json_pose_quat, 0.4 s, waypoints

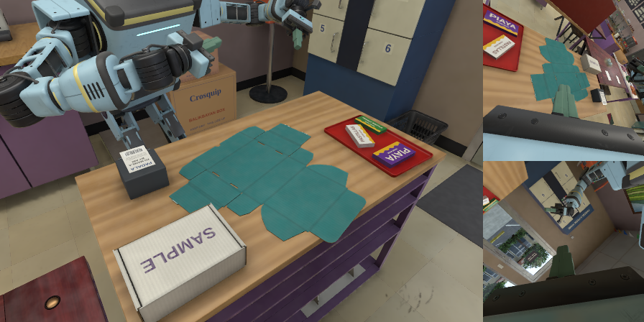R 497 -50 387, -11 99 3, -90 -11 43, 0. L 493 352 288, 54 -68 -50, -47 -73 49, 0. Base. Camera 1073 -582 624, -53 57 -63, 74 67 0
{"right": {"position": [0.497, -0.050, 0.387], "rotation": [0.349, -0.403, 0.569, 0.626], "gripper": 0.000}, "left": {"position": [0.493, 0.352, 0.288], "rotation": [0.341, 0.855, -0.129, 0.368], "gripper": 0.000}, "base": [0.000, 0.000, 0.000]}

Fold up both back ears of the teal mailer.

{"right": {"position": [0.554, -0.071, 0.340], "rotation": [0.297, -0.023, 0.650, 0.699]}, "left": {"position": [0.517, 0.318, 0.247], "rotation": [0.405, 0.862, -0.073, 0.296]}}
